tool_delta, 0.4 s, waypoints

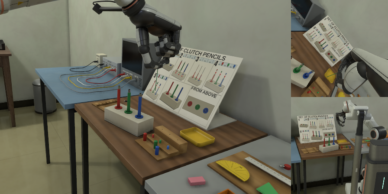R 55 149 725, 23 97 -7, 71 -12 69, 0, tips 24 56 154, 26 75 157, 9 63 95, -14 59 84, -31 58 76. Camera 388, 2 32 95, 100 -6 0

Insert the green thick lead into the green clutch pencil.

R621495480500501500500t501503499i500498499m500500500r500500500l500500500
